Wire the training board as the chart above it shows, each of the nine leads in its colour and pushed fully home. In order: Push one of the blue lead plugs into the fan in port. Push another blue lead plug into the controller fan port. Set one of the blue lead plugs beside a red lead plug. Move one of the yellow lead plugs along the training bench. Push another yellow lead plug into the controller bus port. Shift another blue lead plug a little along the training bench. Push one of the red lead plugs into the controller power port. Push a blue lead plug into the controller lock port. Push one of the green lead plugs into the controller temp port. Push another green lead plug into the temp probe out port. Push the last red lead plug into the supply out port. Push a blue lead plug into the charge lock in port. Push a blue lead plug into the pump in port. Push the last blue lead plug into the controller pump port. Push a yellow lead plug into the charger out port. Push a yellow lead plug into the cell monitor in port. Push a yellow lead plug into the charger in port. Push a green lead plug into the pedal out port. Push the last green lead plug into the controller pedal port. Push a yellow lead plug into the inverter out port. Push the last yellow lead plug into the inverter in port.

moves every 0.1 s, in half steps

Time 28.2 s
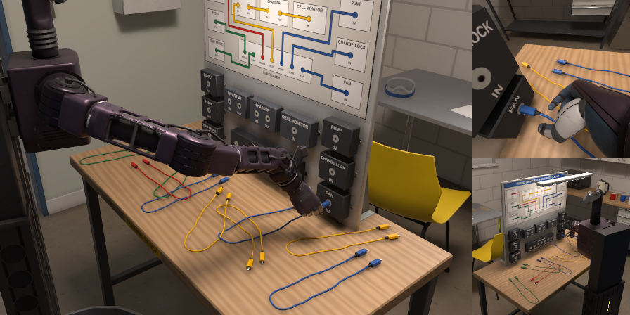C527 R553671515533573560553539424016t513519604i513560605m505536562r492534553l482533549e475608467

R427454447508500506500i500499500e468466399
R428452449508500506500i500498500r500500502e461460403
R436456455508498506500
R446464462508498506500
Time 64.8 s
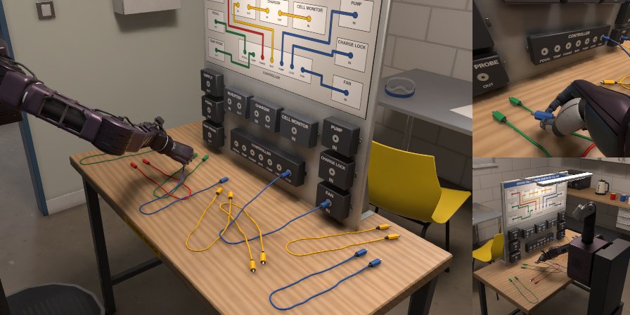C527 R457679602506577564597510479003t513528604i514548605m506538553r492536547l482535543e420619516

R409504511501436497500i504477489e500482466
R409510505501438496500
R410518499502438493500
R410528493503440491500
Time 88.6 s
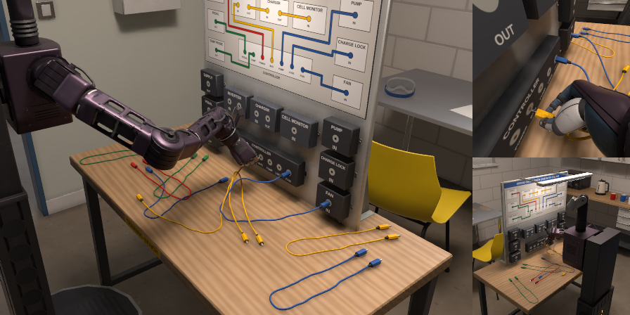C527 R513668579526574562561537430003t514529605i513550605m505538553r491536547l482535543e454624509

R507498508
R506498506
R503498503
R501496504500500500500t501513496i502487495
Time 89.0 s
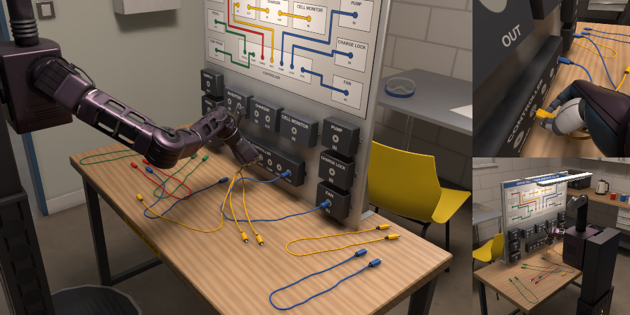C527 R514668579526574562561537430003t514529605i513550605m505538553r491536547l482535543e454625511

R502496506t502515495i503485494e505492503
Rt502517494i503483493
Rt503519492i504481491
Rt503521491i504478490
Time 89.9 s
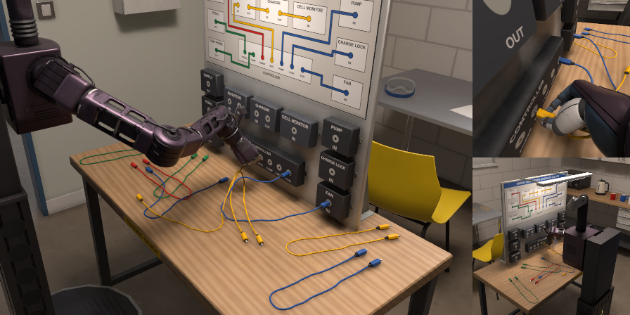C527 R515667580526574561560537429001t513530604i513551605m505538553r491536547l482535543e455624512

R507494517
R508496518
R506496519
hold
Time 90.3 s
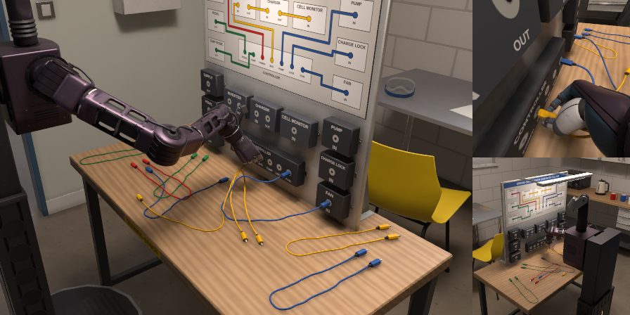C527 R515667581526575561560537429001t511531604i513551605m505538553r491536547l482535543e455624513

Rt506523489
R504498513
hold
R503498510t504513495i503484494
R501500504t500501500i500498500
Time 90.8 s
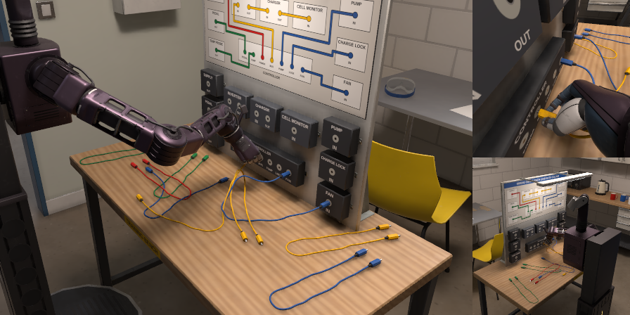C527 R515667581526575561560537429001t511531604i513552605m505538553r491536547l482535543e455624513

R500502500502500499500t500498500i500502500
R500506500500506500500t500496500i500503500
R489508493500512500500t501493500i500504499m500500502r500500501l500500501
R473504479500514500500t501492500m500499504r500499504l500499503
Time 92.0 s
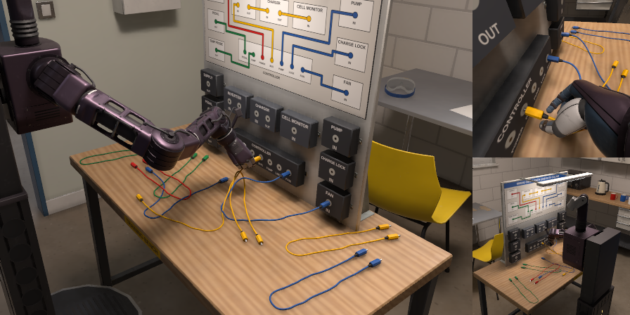C527 R511668577532574559554537424005t512526605i513553606m505536562r492533555l482533550e453625509

R497498503t500506500i500494500
Rt501505500i501494500
Rt501506500i501494500
Rt500506500i500497500
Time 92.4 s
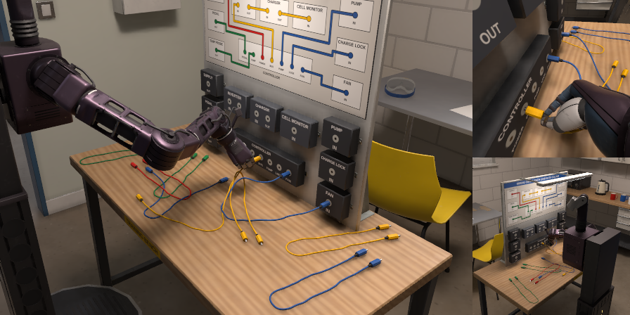C527 R511668577532574559554537424000t513531605i513548606m505536562r492534556l482533550e453625510

R501496504t500505498i501494498
R506496506t501514495i502485495m500500498r500500498l500501499
R507496508t502520492i504478491m500500497l501500498
R508496512t503521492i504477491r500500497l501500498
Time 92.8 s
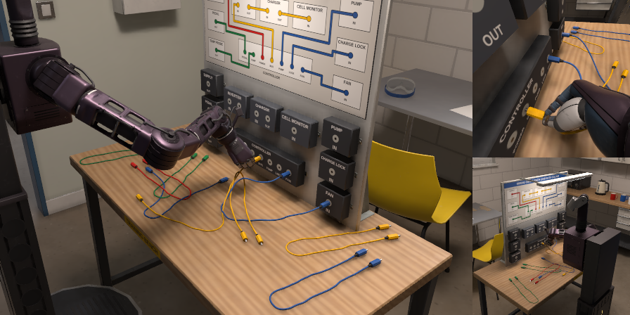C527 R512668577532575559553537424000t510533605i513547606m505536560r492534554l482533549e454625510

R511496515m500500497l501500498
R512496517m500500497r500500498l500500498
R512496517t505520492i504477490r500500498l500500498
Rm500500497r500500498l500500498
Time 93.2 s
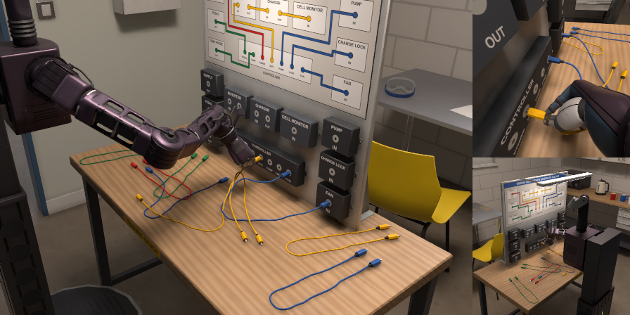C527 R512668577532575558553537424000t509535604i513548607m505536557r492533551l482533546e454625512

hold
Rm500500497r500500498l500500498
hold
hold
Ri505475490m500501499r500501498l500501499
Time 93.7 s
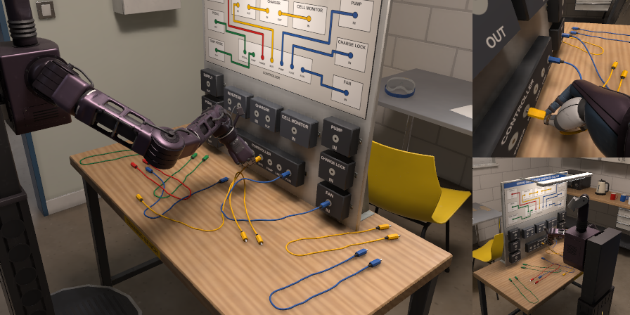C527 R512668578532575558553537423000t509535604i513549607m506536554r492533549l482533544e454625512

hold
R510498518
R512500517
R510500520
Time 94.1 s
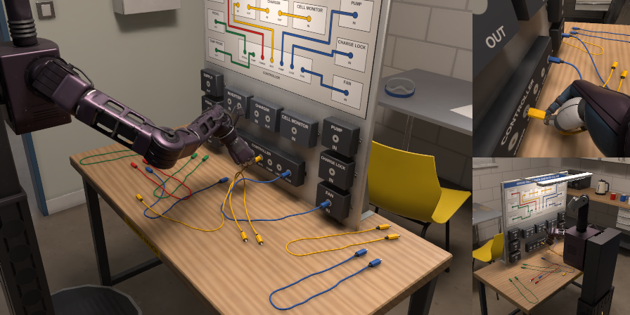C527 R512668577532575558553537423000t509535604i513548607m505537553r492534548l482534543e454625512

R508500520r499501499l500501500
R509498522
hold
hold
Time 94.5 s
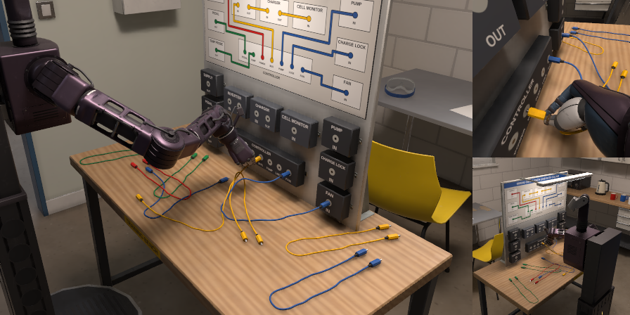C527 R512668578532575558552537423000t509535604i513548607m505537553r491535547l482535543e454625512

R510498520
hold
hold
R505498511t505517493i504478491r500501500
R499498503t504506497i502488496m500500503r500500503l501499502
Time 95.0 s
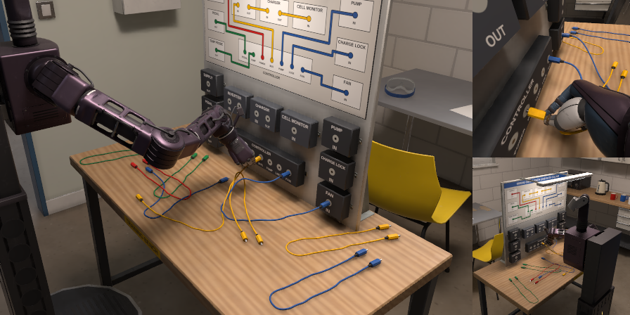C527 R512668578532575558553537423000t509535604i513548607m505537553r491535547l482535543e454625512

R499500503t504493500i500504499m500500506r500499507l500499504
Rt503488500i499510499m500499509r500499505l501498506
R496500501t502487500i499510498m500498504
R492500496i500508499m500499503r500500502
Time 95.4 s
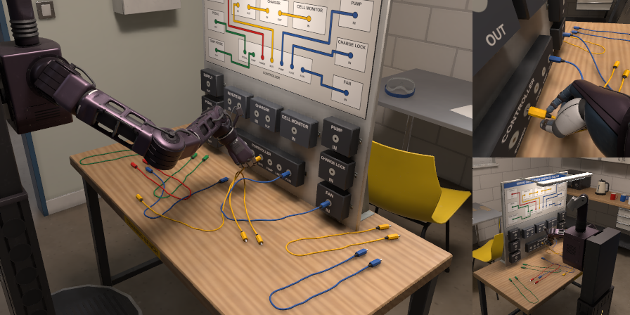C527 R512668578532574559554537424009t512525604i513555605m506536561r491534553l482533549e454625511

Rt500497500i500502500m500500501l500500501
Rr500500502l500500501
Rt500501500i500498500
hold
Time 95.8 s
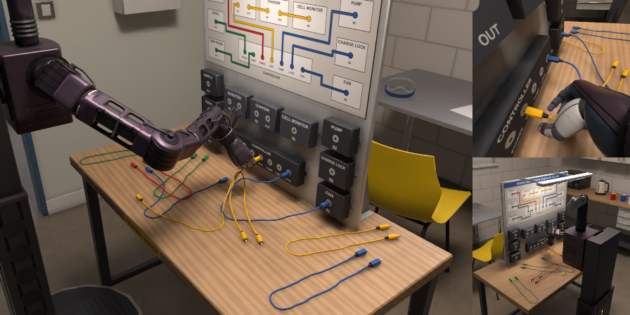C527 R511668577532574559554537424012t512522604i513557605m506536562r491534555l482533550e453625510

Ri500499500
Rt500504500i500496500
R496496501
R496494501t500504500i500495500
R496494501t500504500i500496500
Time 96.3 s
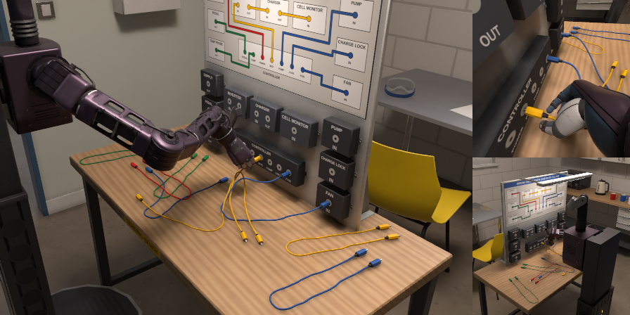C527 R511668577532574559554537424006t513526604i513553605m506536562r491534555l482533550e453625509

Rt500504500i500496500
Rt500504500i501495500
Rt500504500i501495500
R501498504t500504500i501495500
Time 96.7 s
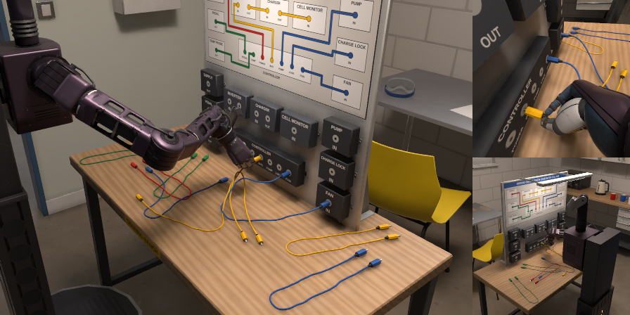C527 R511667577532574559554537424000t513531604i514548606m506536562r491534555l482533550e453625509

R504498507t500504500i500501500
R505498511t500504500
R505498511t501502499i501495498e505496509
R508498512t502507497i502486495m500500499r500500499l500500499e505494511
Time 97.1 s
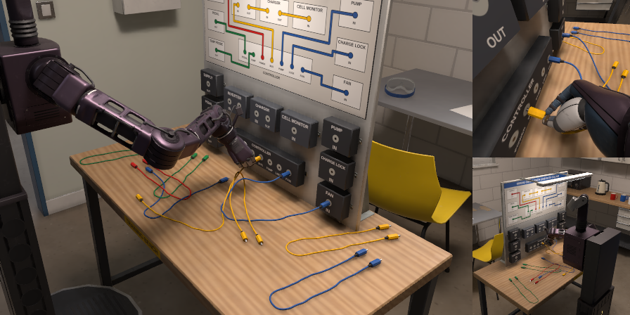C527 R512667578532574559553537424000t511534604i513549606m506536562r491534555l482533550e454625511

R510498513t502513494i503480493m500500497r500500498l501500498
R511498515t503516493i503480492
Rt503511496i503484494m500500497r500500498l501500498
Rt501504499i500491497m500500497r500500498l500500498
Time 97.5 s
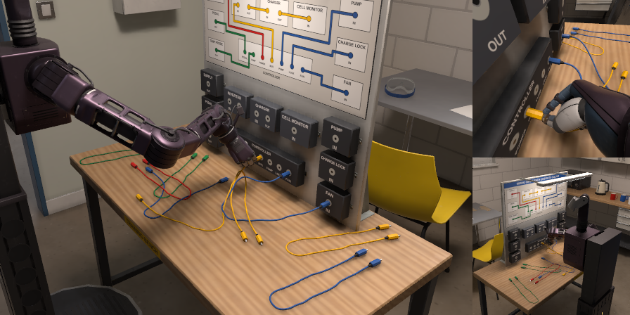C527 R512667577532575558553537424000t513535603i519544605m506536558r491534553l483533548e454624512

Rr500500498l500500498
Rm500501499r500501498l500501499
Rt505504499i499492497l500501499
R500504508
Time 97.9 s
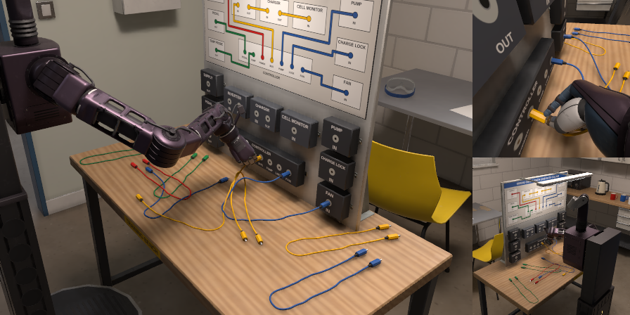C527 R513667579532574559553537424000t507536603i515544605m506537557r492535551l482534546e454624512

R497502503t506500500i500496498m500500501r500500501l500500501
R496500499t505492501i499505499m500499504r500499503
R494504502t505487502i498512500m500500505r500499504
R493506504t504486502i498513501r500499503l500500501
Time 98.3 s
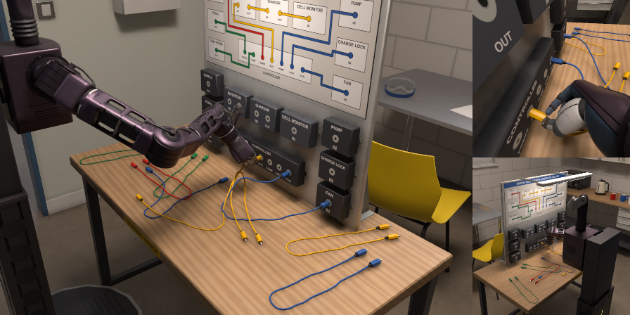C527 R513667579532574559554537424004t512527604i513551605m506537561r492534554l482533547e454624511

R490506501t503489501i499511501r500500502l500500501
R488502495t501496500i500505500l500500501
Ri500501500l500500501
R495498497t499501500i500499500l500500501
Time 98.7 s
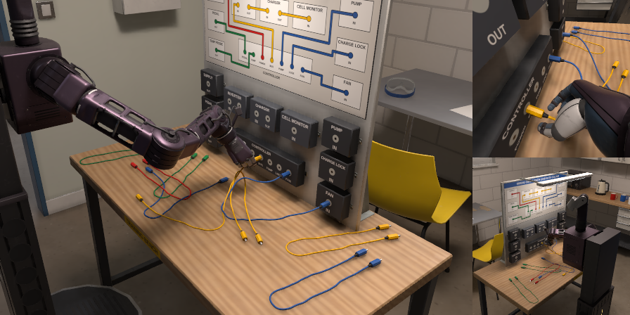C527 R511668578532574559554537424014t513521604i513558605m506537562r492534555l482533549e454625510

Ri500498500
hold
Rl501500501
hold
hold
R497498499
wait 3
R499500503t500505500i500495500
R501502504
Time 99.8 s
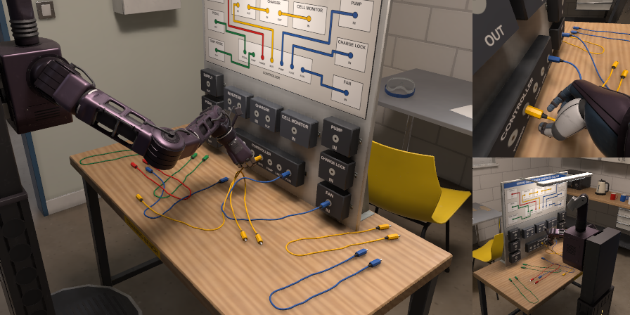C527 R511668578532574559554537424011t512523604i513555605m506537562r492534555l482533550e453625510

Rt500505500i500495500
Rt500504500i500495500
Rt500504500i501495500
Rt500504500i501495500
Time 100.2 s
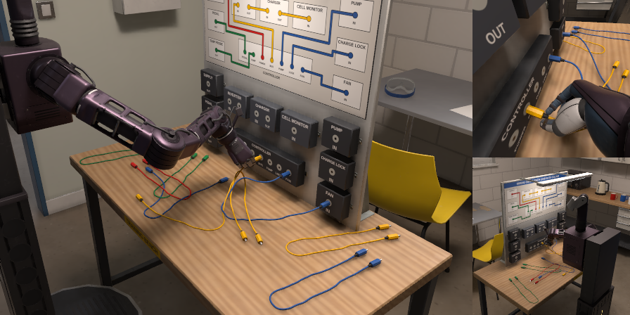C527 R512668578532574559554537424002t513529605i513549606m506537562r492534555l482533550e454625511

R501496502t500504500i501495500
R506496505t500505500i500499500
R507496508t500501500i500497499
R507496510t502507497i502490496m500499499r500500499l500500499
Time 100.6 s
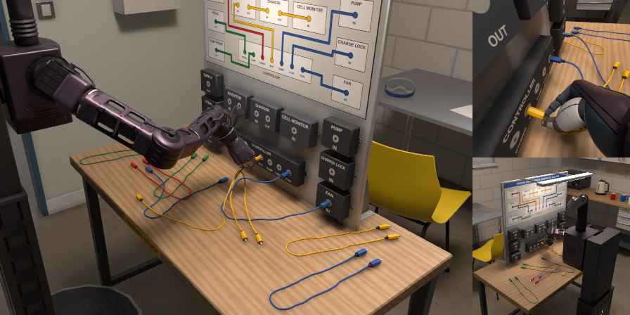C527 R512668578532574559553537424000t511531605i513548606m506537562r492534555l482533550e454625511

R510496512t503513495i503482493m500500497r500500497l500500498
R510498513t504517493i504480491
Rt503517493m500500497l501500498
R507500515m500500497r500500498l501500498
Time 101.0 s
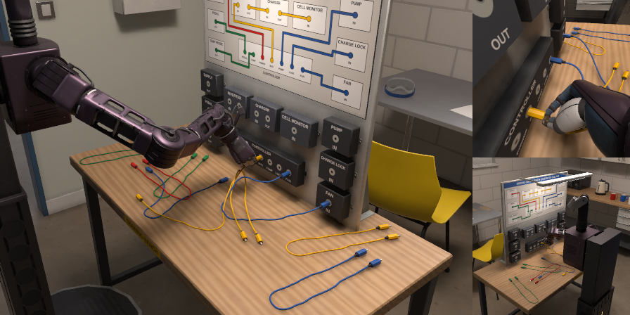C527 R513667578532575558553537424000t511533604i513547606m506537559r492534553l482533548e454625512

Rr500500498
Rm500500497r500500498l500500498
hold
R505500511t503513495i503483493r500500499
R502500508t502503498i501494497m500500502r500500501l500500501
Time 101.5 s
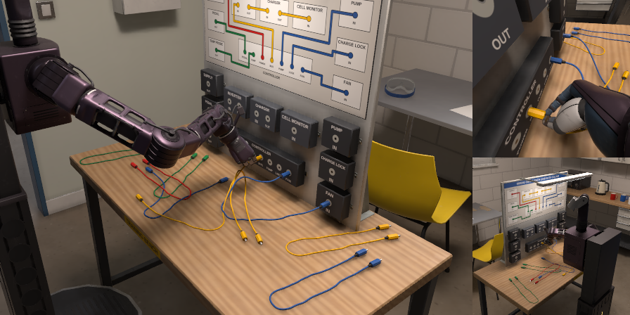C527 R513667578532575558553537424000t511533604i514547606m506537555r492534550l482533545e454625512

R501500504t501491500i499507499m500500504r500500502l500500503
R501500504t500488501i498511500m500500505r500501504
R490496495t501487501i499512500m500500502
R473492481i499509500m499500502r500500502l500500501
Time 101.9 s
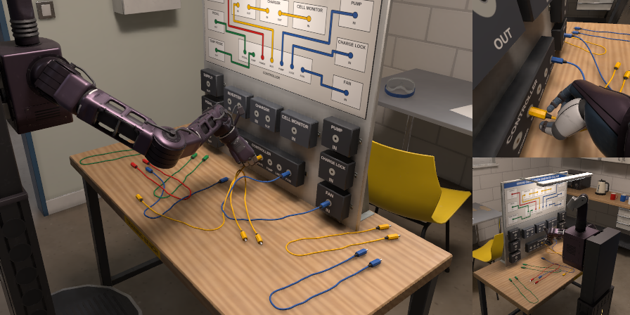C527 R512667579532574559554537424012t512522604i513557605m506537560r492534554l482533548e454625511

R454484466503500501500t500497500i499502500m499500502r500500501l500500501
R440480454506500505500i500499500r500500501l500500501e489478430
R431478448508500506500t500501500r500500501l500500501e486468421
R427478447508500506500m500500501e481464418
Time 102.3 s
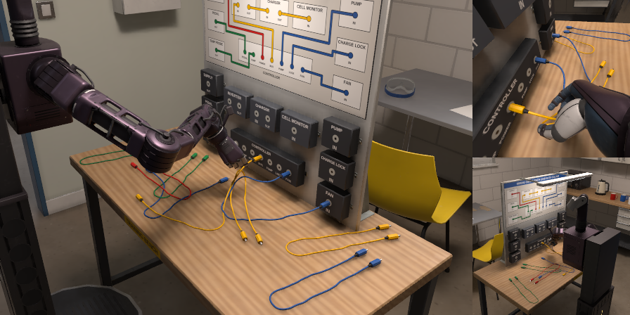C527 R502664570531573561553541425016t513519604i513560605m505537561r492534555l482533549e452621499

R430478451509500508500e479460425
R438480456509500508500
R457486469
R477492486
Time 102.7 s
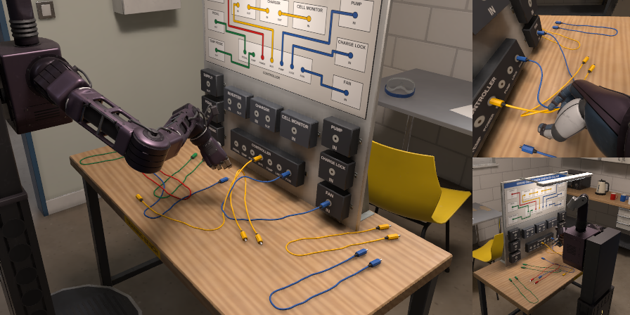C527 R491660561528571565551547427015t513520604i513559605m505537562r492534555l482533549e448614486

R493498498501498502500
hold
hold
B499500500
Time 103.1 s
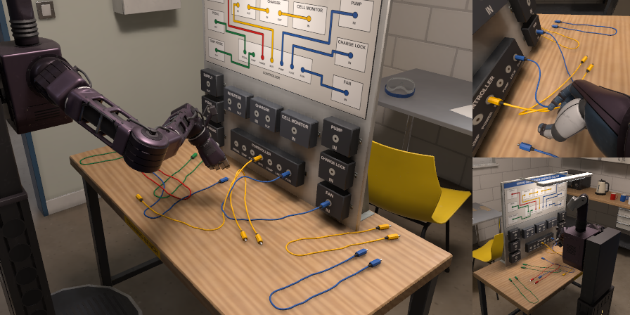C527 R490660561527571565551547428015t513520604i513559605m505537562r492534555l482533549e448614485

B492504500
B478510500
B464516500
B455520501
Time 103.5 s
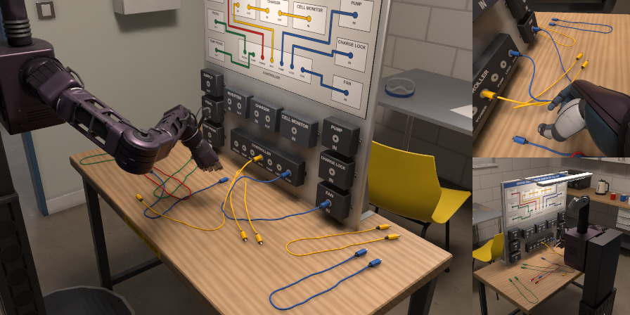C527 R482660559527571565551547428015t513520604i513559605m505537562r492534555l482533549e438614483

B453521501
B456519500
B467514500
B481508500
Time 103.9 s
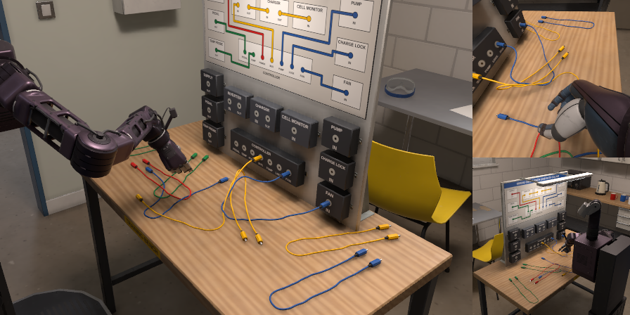C527 R461659554527570566551547428015t513520604i513559605m505537562r492534555l482533549e419614479

hold
R506504505
hold
hold
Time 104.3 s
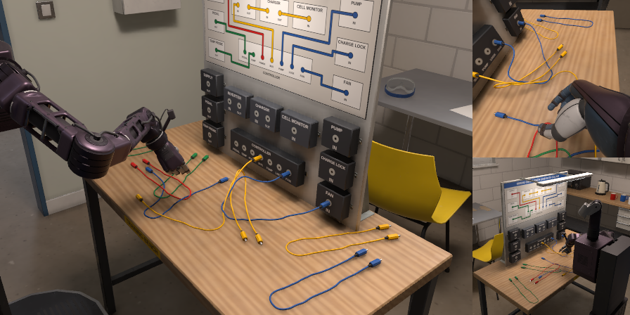C527 R461660554527571565551547428015t513520604i513559605m505537562r492534555l482533549e418614478

hold
hold
hold
hold
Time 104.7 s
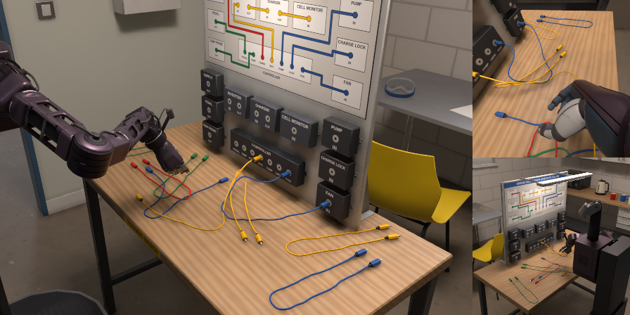C527 R460660554527571565551547428015t513520604i513559605m505537562r492534555l482533549e418614478

R515500521494498495500
R530500543491496490500e528506548
R546500567486494483500e546492574
R558500578483494480500e551482589
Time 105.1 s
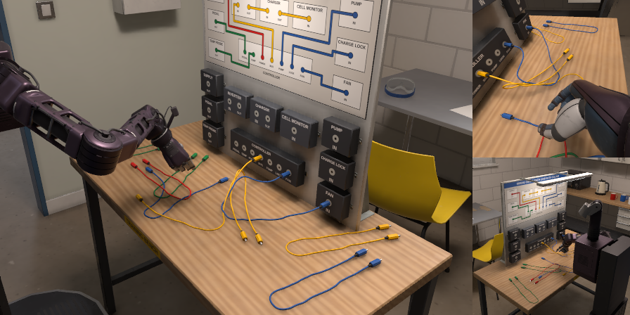C527 R465660561529572562555540427015t513520604i513559605m505537562r492534555l482533549e422614487

R561516582480494477500e541500598
R554536573478494476500e524522597
R540564555478496476500e508540586
R526580536479498479500
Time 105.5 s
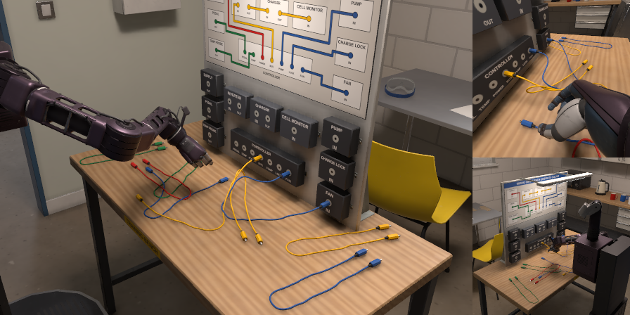C527 R477667575539575553563520425015t513520604i513559605m505537562r492534555l482533549e428617506

R512580519483498484500
R504566511488500489500
R499538503494500494500
hold
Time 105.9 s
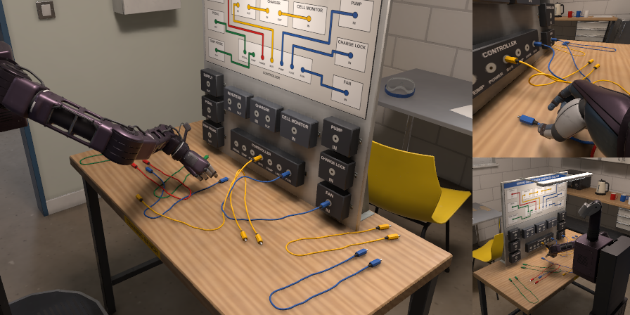C527 R479680577544577547565509424015t513520604i513559605m505537562r492534555l482533549e426624514

R497500499499500498500
hold
hold
R510508513497500497500
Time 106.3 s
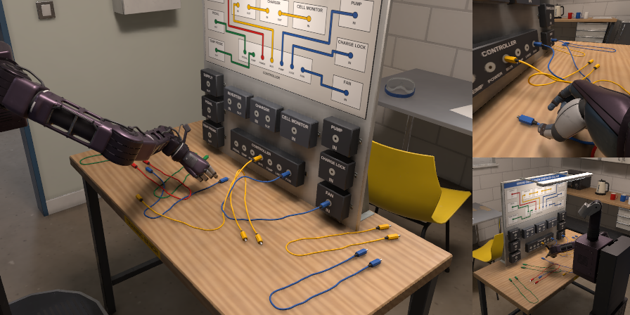C527 R479680577545576546565508424015t513520604i513559605m505537562r492534555l482533549e426624514

R524518524494500495500
R536530535492500494500
R536538535491500492500
R527538527494500494500
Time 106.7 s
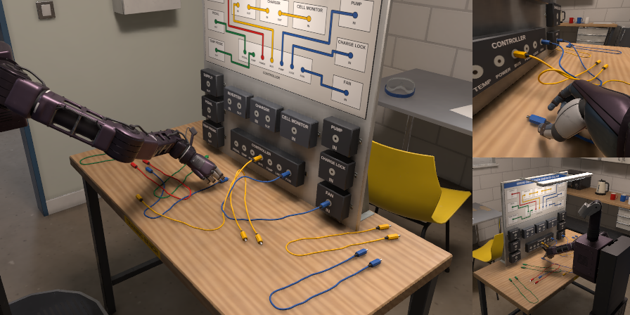C527 R486685583548577543565502424015t513520604i513559605m505537562r492534555l482533549e424628525

R513532515e490508543
R504518505e494502521
hold
hold
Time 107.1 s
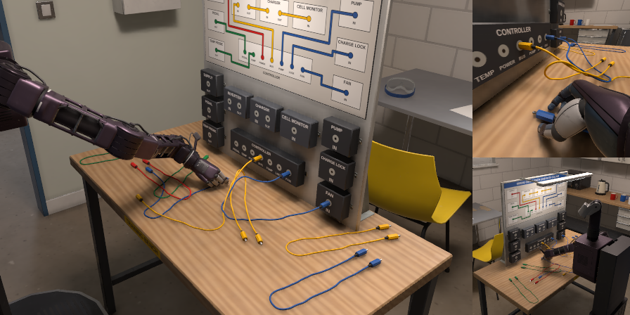C527 R488690585549577542565500424015t513520604i513559605m505537562r492534555l482533549e423629530

R498500501
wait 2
Rt500504500i500495500
hold
Rt499504500
